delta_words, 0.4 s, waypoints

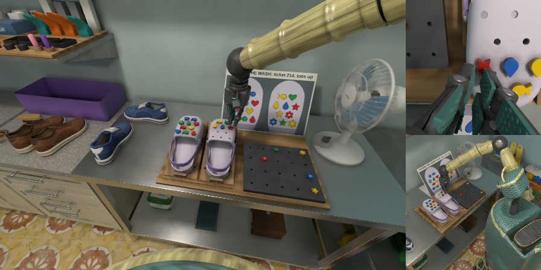R 127 437 578, 5 100 8, -89 0 46, 10. Base. Camera 614, 0 67 74, 100 0 0

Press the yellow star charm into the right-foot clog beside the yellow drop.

R right 124 down 18 near 96 tipnear 5 ccw 5 tipleft 2 open 25 B500500500
